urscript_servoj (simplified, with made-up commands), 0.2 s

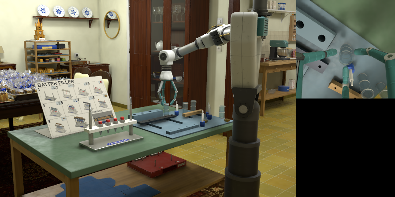R joints 88 60 -116 51 -73 68 -82, 573 -563 86, 0 0 -100, -33 -94 0, 46, tips 0 -29 200, 25 15 200, -26 15 200. Torso joints 461. Base. Camera -200 1322 507, 42 -89 -19, -90 -43 0
servoj([1.5382, 1.0493, -2.0288, 0.8950, -1.2720, 1.1790, -1.4374])
rq_move(188)
set_thumb([0.000, -0.029, 0.200])
set_index([0.025, 0.015, 0.200])
set_middle([-0.026, 0.015, 0.200])
set_torso([0.461])
set_base([0.000, 0.000, 0.0000])

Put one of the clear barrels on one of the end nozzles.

servoj([1.5080, 1.0422, -2.0250, 0.8824, -1.2644, 1.1545, -1.4445])
set_thumb([0.000, -0.028, 0.200])
set_base([0.000, 0.000, -0.0001])
